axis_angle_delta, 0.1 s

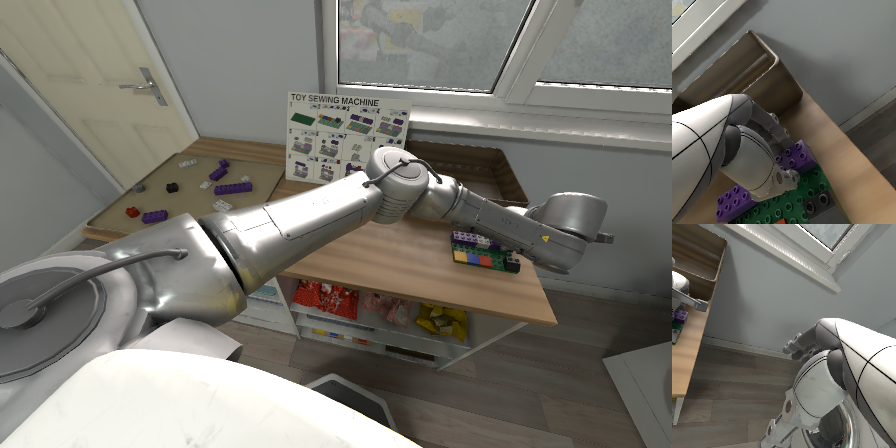R 463 -471 248, 0 0 -100, 97 -26 0, 104, tips 9 -10 133, 25 112 135, 7 113 135, -11 113 131. L 667 -244 33, 0 0 -100, -99 -17 0, 25, tips 15 -30 134, 25 -72 135, 6 -72 135, -11 -47 60. Base. Head 24 48. Camera 126 28 534, 61 27 -74, 41 -91 0

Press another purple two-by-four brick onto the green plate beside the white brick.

right position: 0.0 0.0 0.0
left position: 0.0 0.1 -0.8; rotation: 0.14 0.86 0.49 0.1; gripper: 1.1; thumb: -0.2 -3.3 -1.3; index: -0.2 1.7 -0.6; middle: 0.0 1.5 -0.6; ring: 0.0 0.1 0.0
base: 0.0 0.0 0.0
